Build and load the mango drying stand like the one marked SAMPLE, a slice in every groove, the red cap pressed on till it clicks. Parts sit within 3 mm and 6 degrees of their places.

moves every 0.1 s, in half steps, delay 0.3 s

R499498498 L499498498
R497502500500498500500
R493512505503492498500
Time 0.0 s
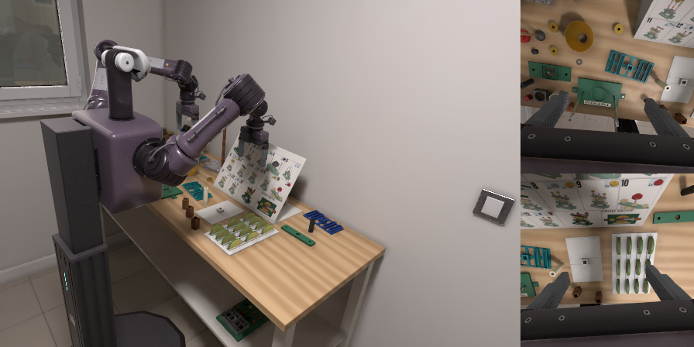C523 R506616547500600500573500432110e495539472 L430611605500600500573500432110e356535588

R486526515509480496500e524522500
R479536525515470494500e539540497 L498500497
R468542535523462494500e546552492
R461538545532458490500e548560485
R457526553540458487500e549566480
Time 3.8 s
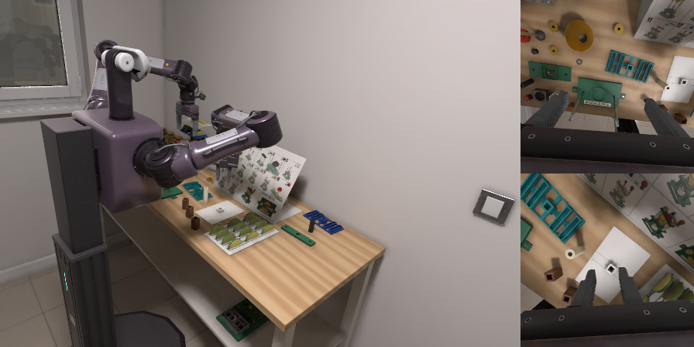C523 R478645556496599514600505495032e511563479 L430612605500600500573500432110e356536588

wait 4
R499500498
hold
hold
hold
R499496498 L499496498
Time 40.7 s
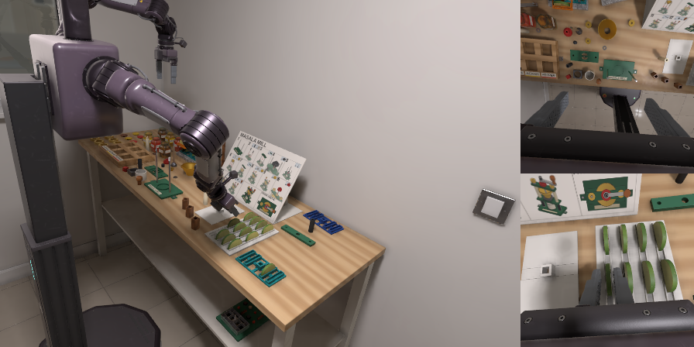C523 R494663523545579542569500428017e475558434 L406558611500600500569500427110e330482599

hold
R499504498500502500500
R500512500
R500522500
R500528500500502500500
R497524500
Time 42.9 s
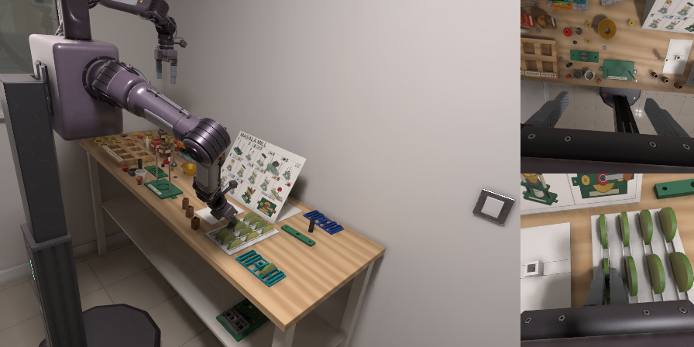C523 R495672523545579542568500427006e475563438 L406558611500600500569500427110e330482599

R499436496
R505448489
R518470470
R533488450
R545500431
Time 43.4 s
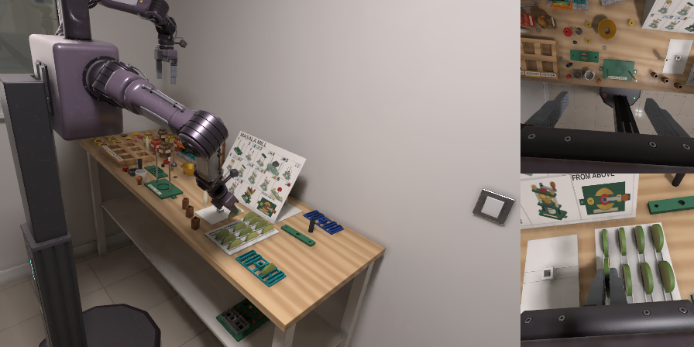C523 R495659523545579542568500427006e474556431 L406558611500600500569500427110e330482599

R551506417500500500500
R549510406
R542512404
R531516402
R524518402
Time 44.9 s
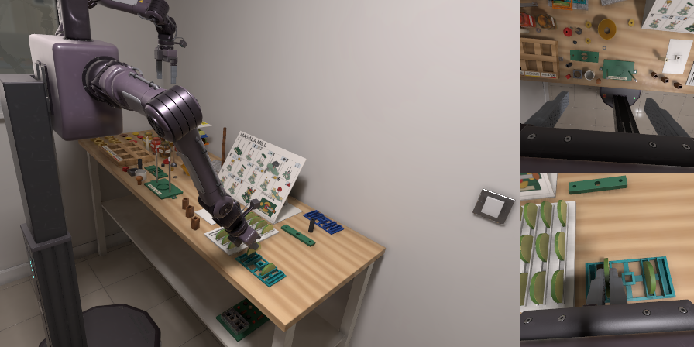C523 R515662473545579542569499427006e462541414 L406558611500600500569500427110e330482599

R497532502
R497538500
R496532501
R496522501500500500511
hold
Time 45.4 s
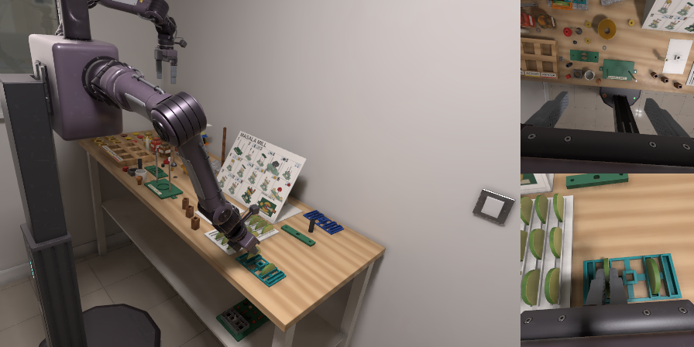C523 R515669473545578543569500427006e465546417 L406558611500600500569500427110e330482599

R497500500
hold
hold
hold
hold
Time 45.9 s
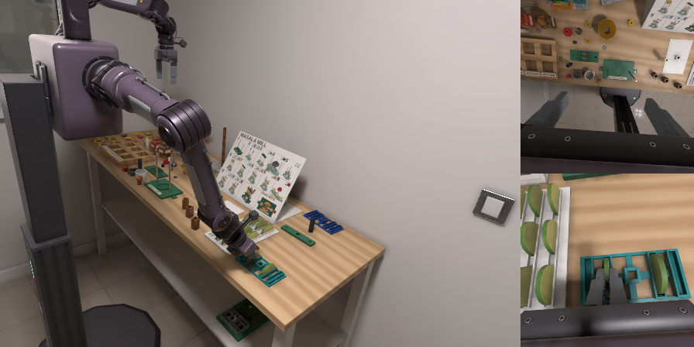C523 R515672474545578543569500427010e466548419 L406558611500600500569500427110e330482599

hold
R497486500
R497472500500498500500
R499452498
R498440501
R497444510
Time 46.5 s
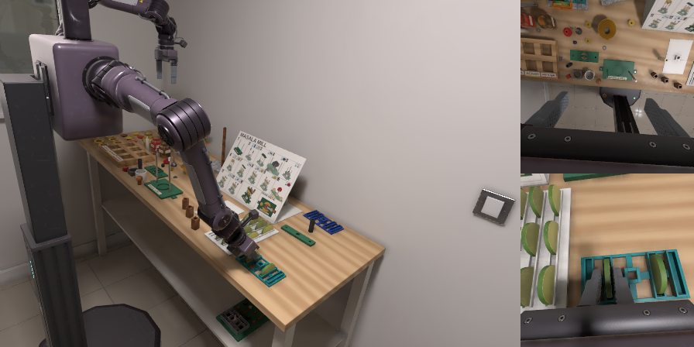C523 R515671474545578543569500427017e465548418 L406558611500600500569500427110e330482599

R495458528
R492478555
R492492579
R490498596
R488498604
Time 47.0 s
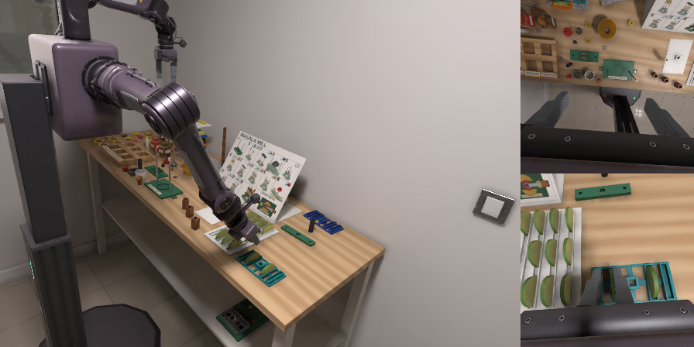C523 R515658477545578543569500428017e461540413 L406558610500600500569500427110e330482599

R486498608
R485496606
R485496604
R488498604
R487498603e533538567
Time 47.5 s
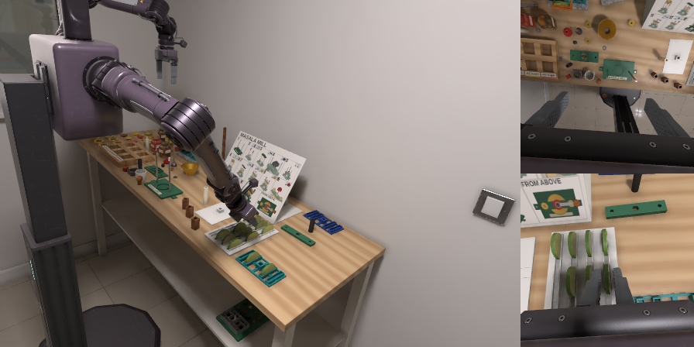C523 R513658505545578543569500428017e467548421 L406558611500600500569500427110e330482599

R488500594e530532570
R492510575500502500500
R492522550
R493526525
R495522506
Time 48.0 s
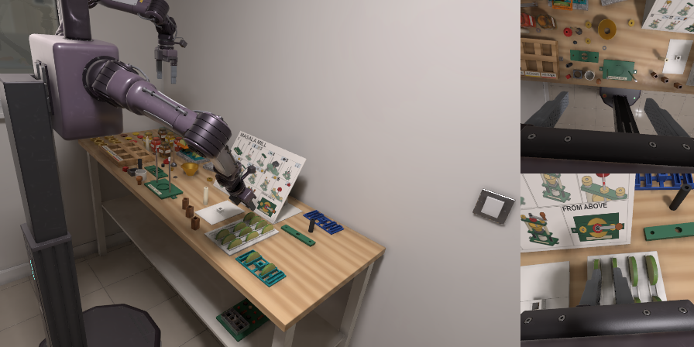C523 R510658532545578543569500428017e476558436 L406558611500600500569500427110e330482599

R496514498
hold
hold
hold
R500504500
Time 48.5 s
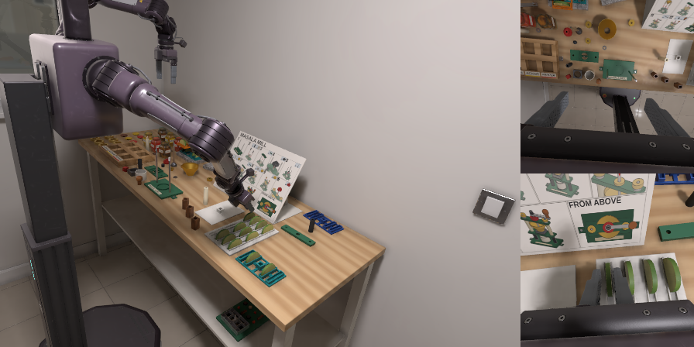C523 R510664537545579542569500427017e477564444 L406558611500600500569500427110e330482599

R499512498
R499522498
R499530498
R497526500
R497516500
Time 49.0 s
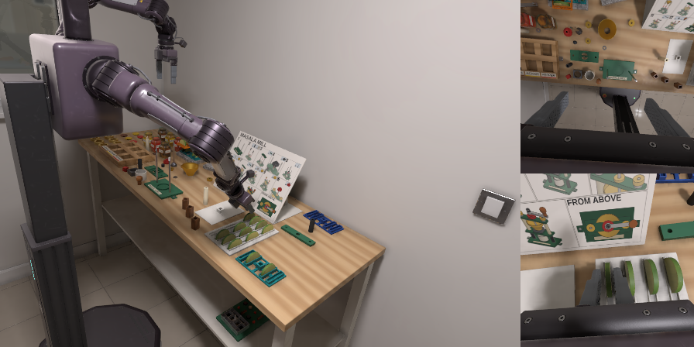C523 R510667537545579542569500427017e477566445 L406558611500600500569500427110e330482599

R499506498
hold
hold
R497500500500498500491
hold
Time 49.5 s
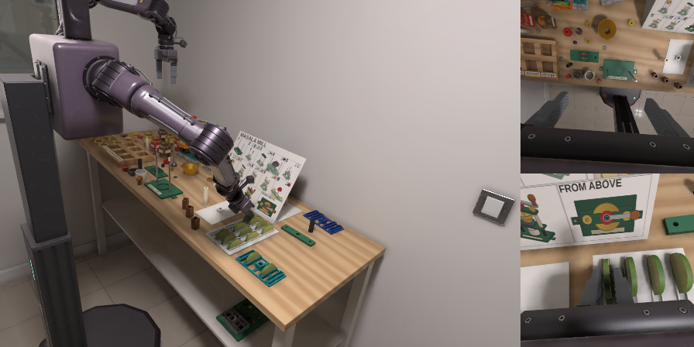C523 R510672537545579543569500427017e477568447 L406558611500600500569500427110e330482599

R497498500
hold
hold
hold
hold
hold
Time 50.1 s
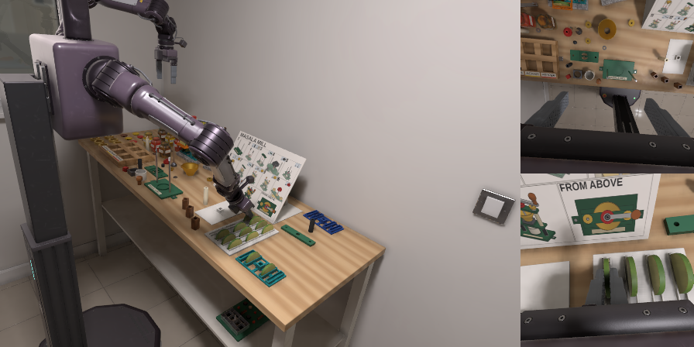C523 R510672537544579543569500428007e477568447 L406558611500600500569500427110e330482599

R497486500
R497472500
R499454496
R502440486
R507438465
R514448441
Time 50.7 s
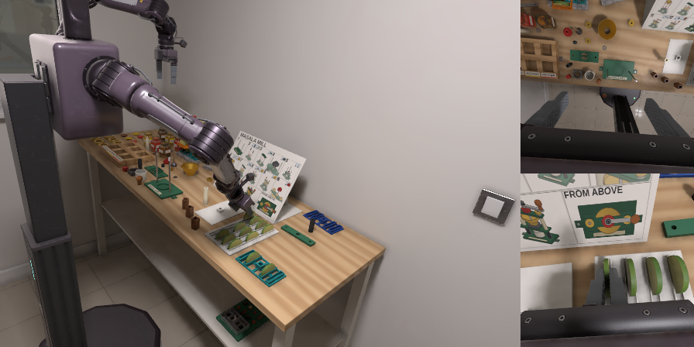C523 R510668537544579543569500428007e477566445 L406558611500600500569500427110e330482599

R520452422
R525452411
R527454407
R526460405
R526470403
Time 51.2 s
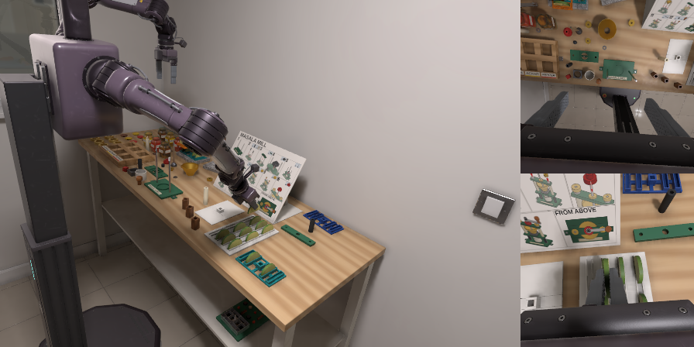C523 R514653523544579543569500428007e474556432 L406558611500600500569500427110e330482599

R527484400
R529500399
R529512399
R527524400e484490484
R526532403e493500490
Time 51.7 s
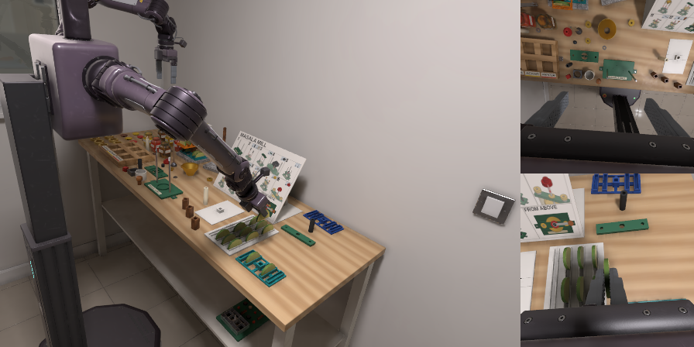C523 R522645496544579543569500428007e464542416 L406558611500600500569500427110e330482599

R524540407499502498500e502508499
R523544412
R519544420
R517536431
R512524452
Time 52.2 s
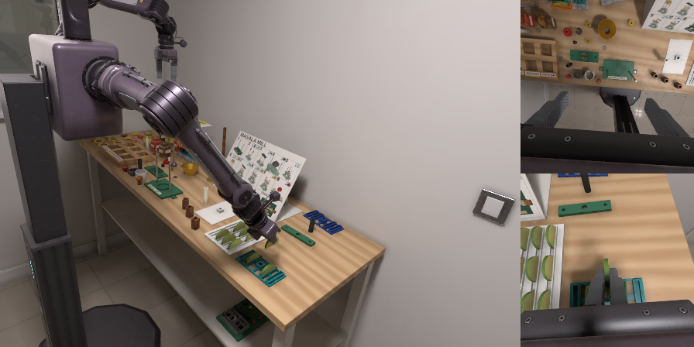C523 R529654469545579542569500427007e460539412 L406558610500600500569500427110e330482599

R506514471500500500500
R501504487
hold
hold
hold
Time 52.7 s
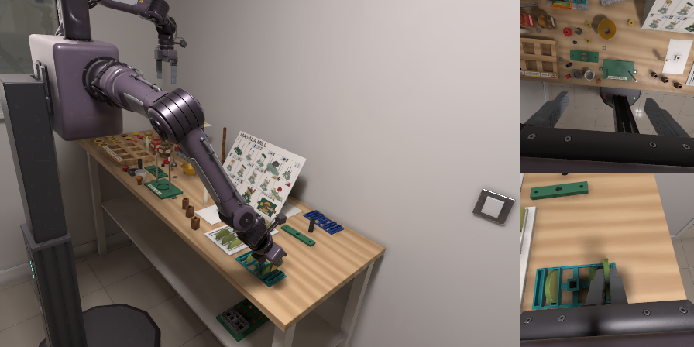C523 R534662455545579543569500428007e462543415 L406558611500600500569500427110e330482599

R497510500
R496522501
R496532501
R494538499
R496532501
R497520500500500500510
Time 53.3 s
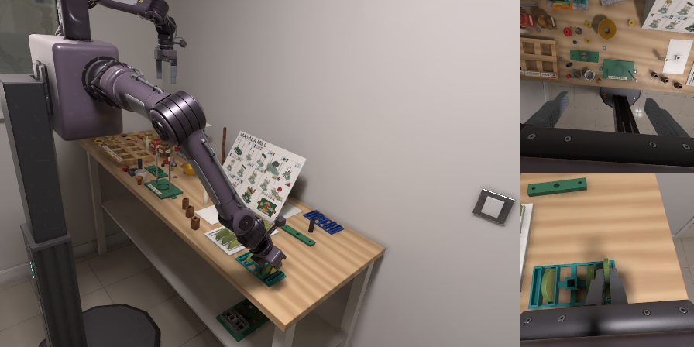C523 R533666455545579543569500428007e464546417 L406558611500600500569500427110e330482599

R497508500
hold
R497498500
hold
hold
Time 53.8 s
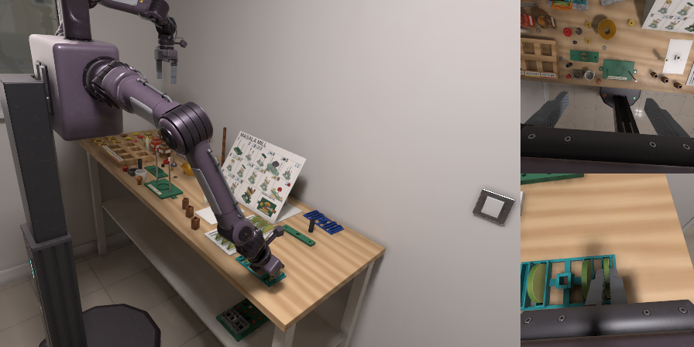C523 R533672455544579543569500428007e466550420 L406558611500600500569500427110e330482599

hold
hold
R497486500
R497472500
R497454500
R494442502499498498500
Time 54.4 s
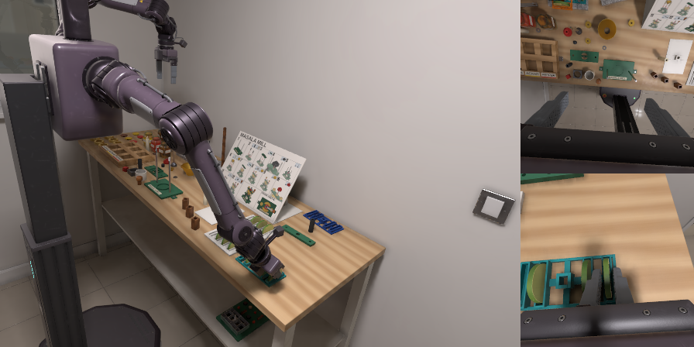C523 R533672454544579543569500428017e466550420 L406558611500600500569500427110e330482599

R490446507
R482460516
R464478533
R448492552
R436502565
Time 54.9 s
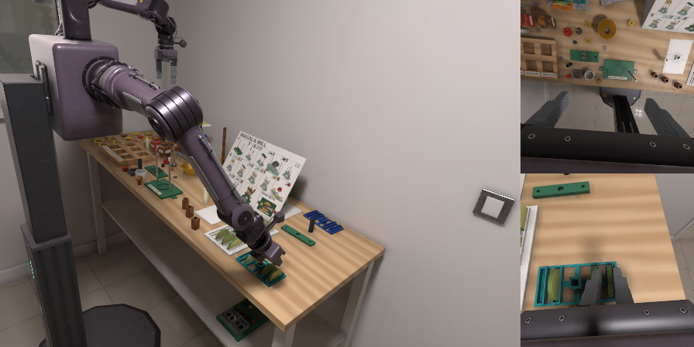C523 R532660455545579542570499428017e462542414 L406558611500600500569500427110e330482599

R428504571
R423506575
R425504573
R425504573
R425506573500502500500
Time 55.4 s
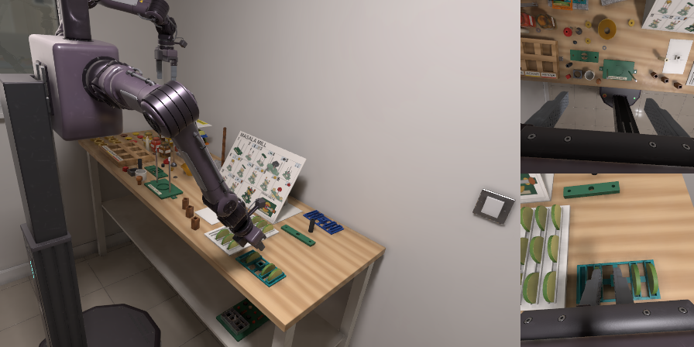C523 R517659471545579542570499428017e460539413 L406558611500600500569500427110e330482599

R425506573
R426506572
R434510562
R444514549
R460514533e519528526
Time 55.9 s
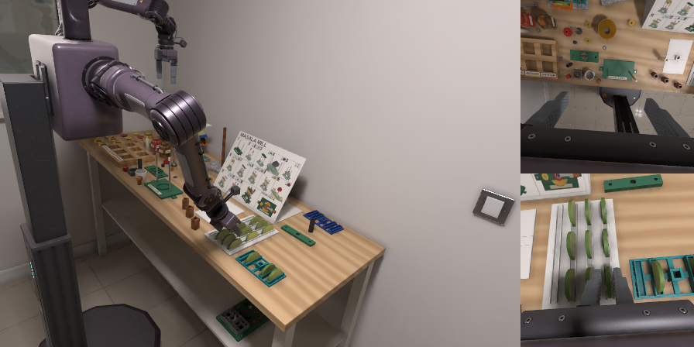C523 R497661492545579542569499428017e463544416 L406558611500600500569500427110e330482599

R474512519
R490504510
hold
hold
R500512500
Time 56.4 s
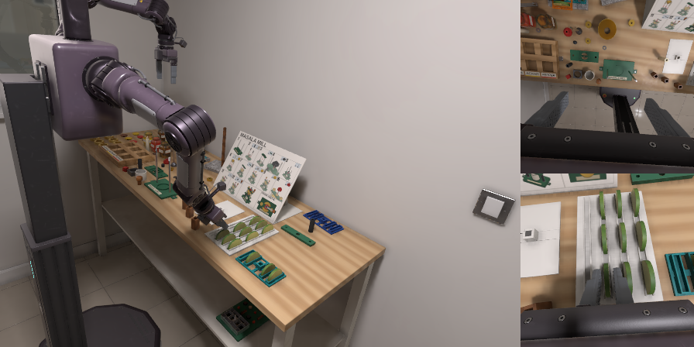C523 R486665502545579542569499428017e468553422 L406558611500600500569500427110e330482599

R500524500503502500500
R498530501
R500526503
R498516501
hold
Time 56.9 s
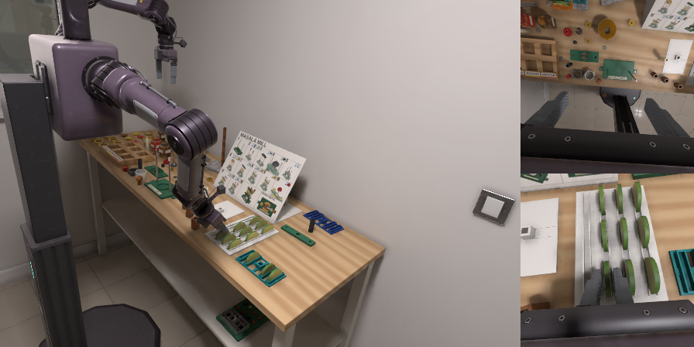C523 R486669502545579542568500427017e469554424 L406558611500600500569500427110e330482599

hold
R497498500500500500491
hold
hold
hold
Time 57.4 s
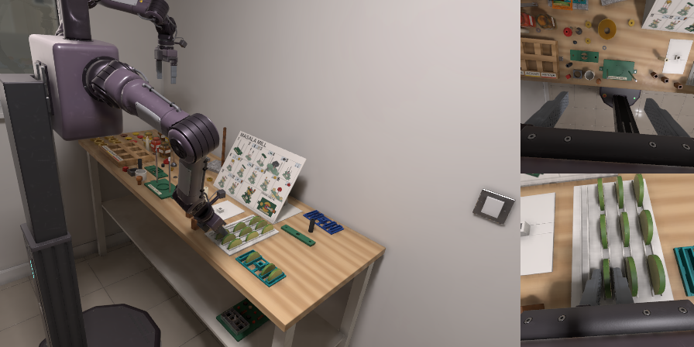C523 R486672503545579542568500427017e470557426 L406558611500600500569500427110e330482599

hold
hold
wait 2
R497486500
R497470500
R497448500
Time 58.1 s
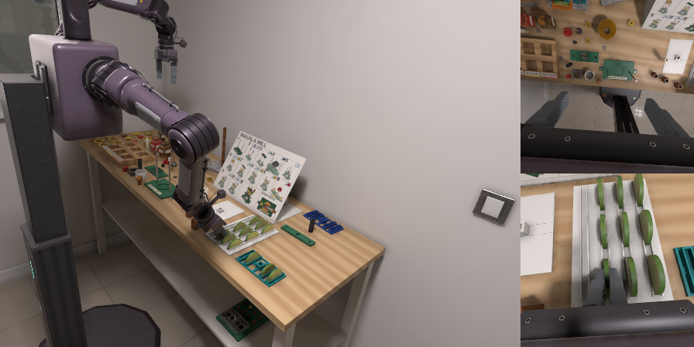C523 R486672503545579542568500427007e470557426 L406558611500600500569500427110e330482599

R497434500
R501436494
R508448487
R527470469
R547490449
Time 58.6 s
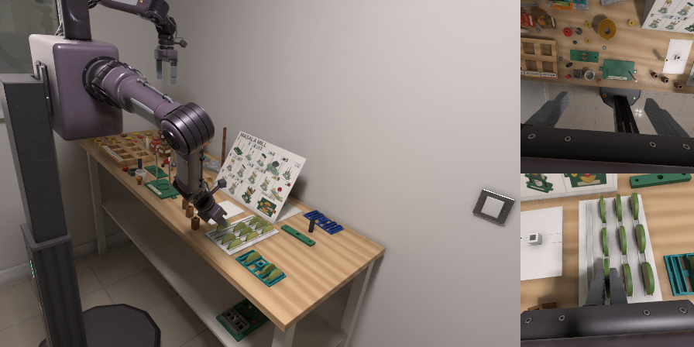C523 R487659502545579542568500427007e466548419 L406558611500600500569500427110e330482599

R564506435
R569520429
R561528434
R552530446
R536524464500498500500
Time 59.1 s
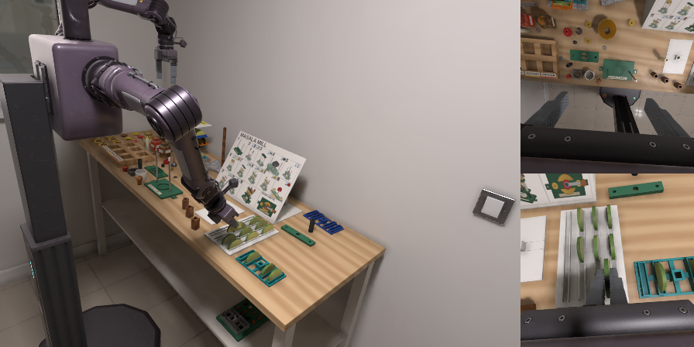C523 R499656490545579542568500427007e462541414 L406558611500600500569500427110e330482599

R521514478
R507504490
hold
hold
hold
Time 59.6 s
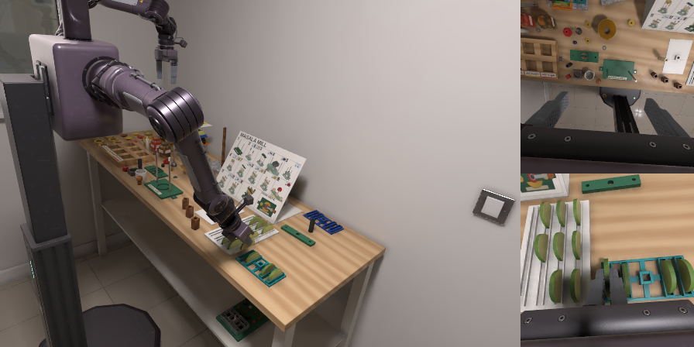C523 R510663479544579543569501428007e462542414 L406558611500600500569500427110e330482599

R497508500
R498522501499500498500
R497534502
R497538502
R497530500
R497520500500500497511
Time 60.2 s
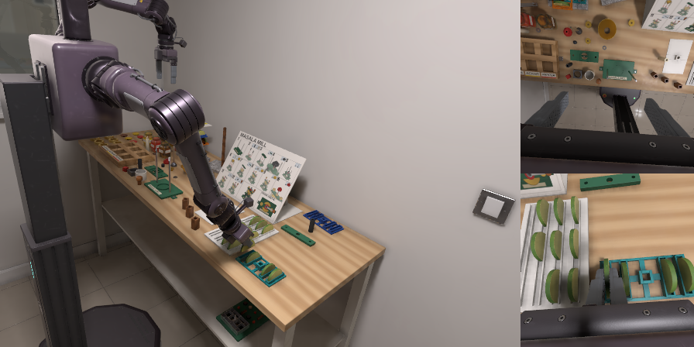C523 R510665479545579543569500428007e463544416 L406558611500600500569500427110e330482599

hold
R496500501500500500500
R497498500
hold
hold
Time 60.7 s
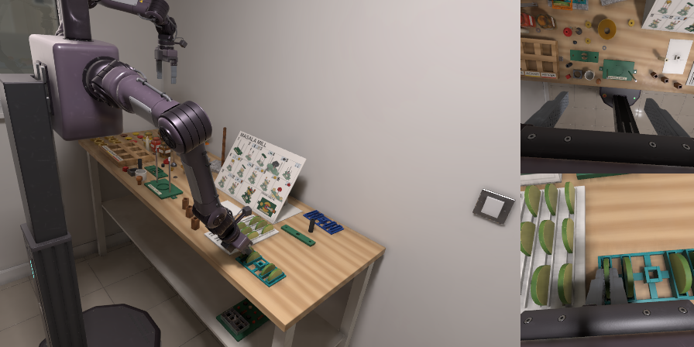C523 R510673479546578543569499428007e466549419 L406558611500600500569500427110e330482599

hold
hold
R497488500
R497478500
R500466497
R504460492500502500500
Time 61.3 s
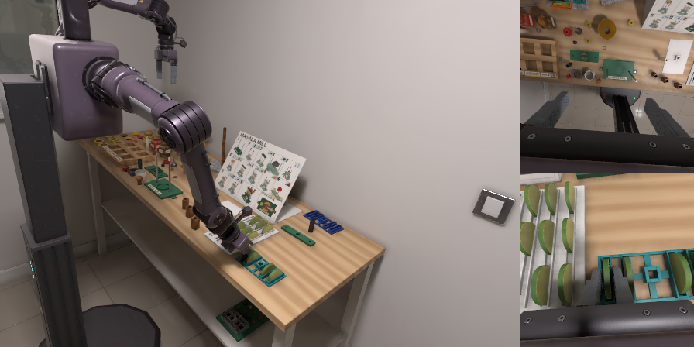C523 R510673479545578543569500428018e466549419 L406558611500600500569500427110e330482599

R518470477
R532486465
R540494457
R540498457500500500515
R530498466
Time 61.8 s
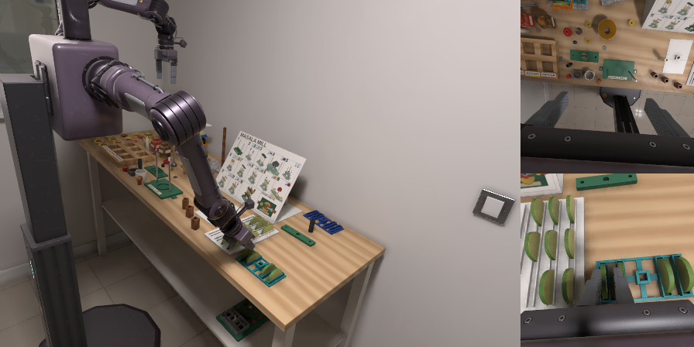C523 R513665475546578542568499427018e463543415 L406558611500600500569500427110e330482599

R517498478
hold
R499498498
hold
hold
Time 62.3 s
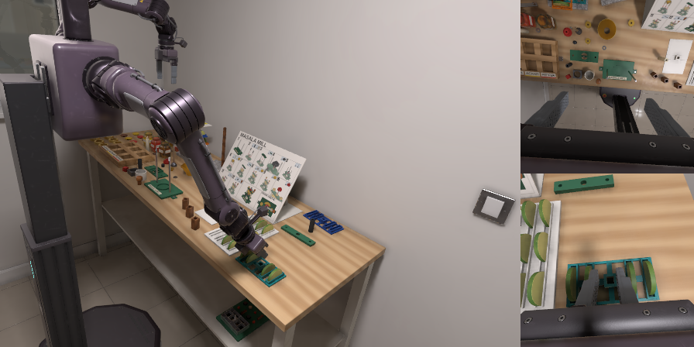C523 R521665467545578542568500427032e463543415 L406558610500600500569500427110e330482599

R497498500
hold
hold
hold
R497506500
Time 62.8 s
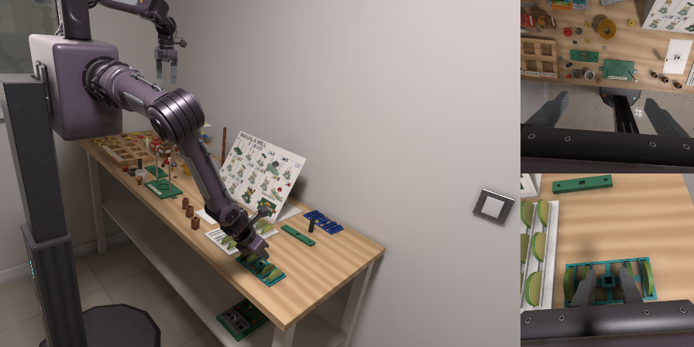C523 R522665467546578542568500427033e463543415 L406558611500600500569500427110e330482599

R497518500
R497534502500500503500
R497542502
R496536501500498500500
R497522500
R497510500
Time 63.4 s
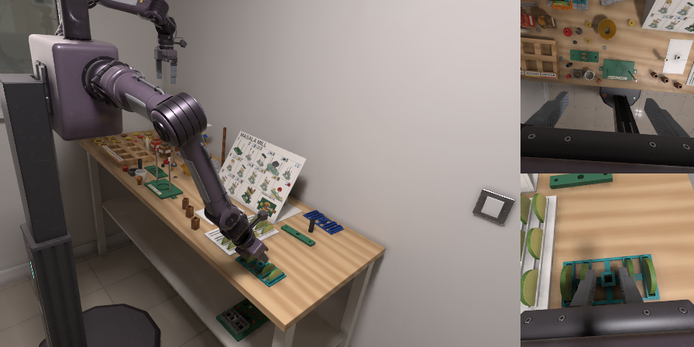C523 R521669467545579542568500427033e464546417 L406558611500600500569500427110e330482599

hold
hold
R497496500500500500485
hold
hold
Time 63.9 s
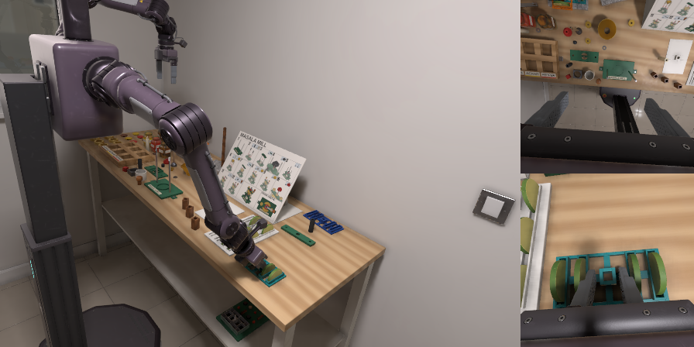C523 R521675467544579542569500428033e466550420 L406558611500600500569500427110e330482599

hold
hold
hold
R497498500500500500494
hold
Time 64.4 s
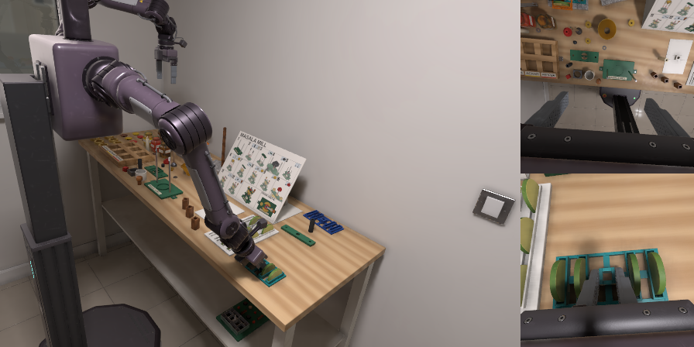C523 R521675467544579542569500428023e466550419 L406558611500600500569500427110e330482599

hold
R498494501
R498488501
R498476501
R497466500
R497456500
R498450501
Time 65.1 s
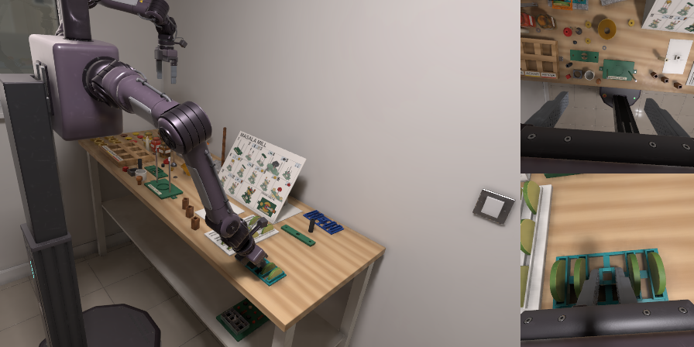C523 R521674467544579542569500428023e466549419 L406558611500600500569500427110e330482599

R496450505
R494452509
R493454517500498497500e480480482 Le506500501
R492456523
R489462533500496500500
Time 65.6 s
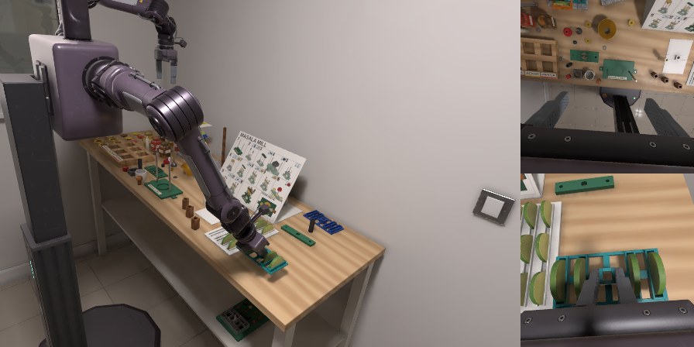C523 R521662467544579542569500428023e462541414 L406558611500600500569500427110e330482599

R486470535
R486474542500496500500
R485478545502494499500
R485480545502494499500
R484482543500494500500
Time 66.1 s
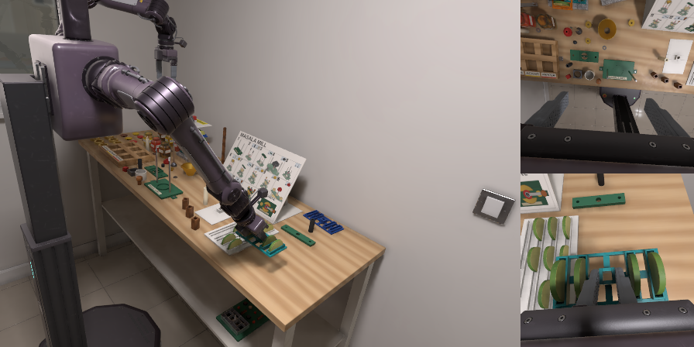C523 R519652477543579543571500430023e458537411 L406558611500600500569500427110e330482599

R485482545
R484482546500496500500
R484480546500494500500
R482480544500494500500
R484482543500496500500
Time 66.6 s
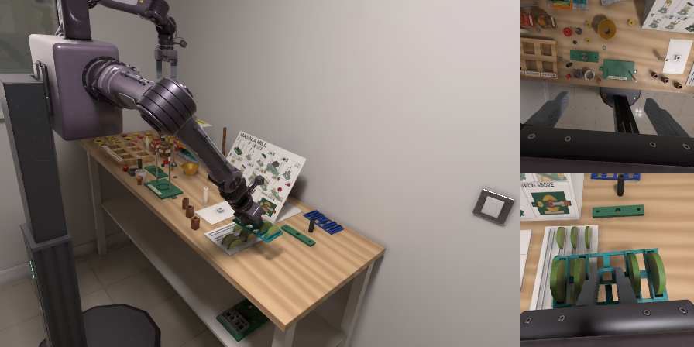C523 R516648488541579545574500433023e459537411 L406558611500600500569500427110e330482599

R484482543500496500500
R485480545502494499500
R482480544502494499500
R482482544500494500500
R485482545
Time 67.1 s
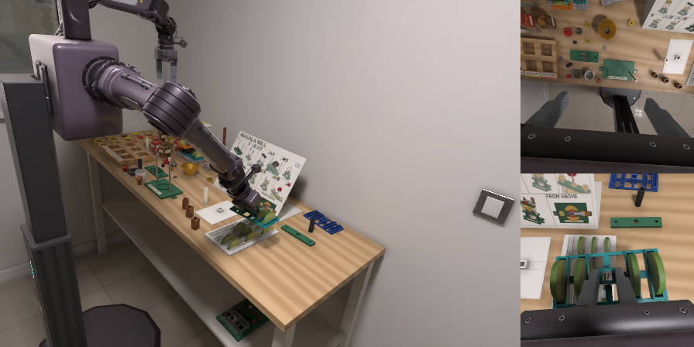C523 R512643500539579547577500437023e461539413 L406558611500600500569500427110e330482599

R485482545500496500500
R484480546500494500500
R484482543500494500500
R484480543
R482480544500496500500
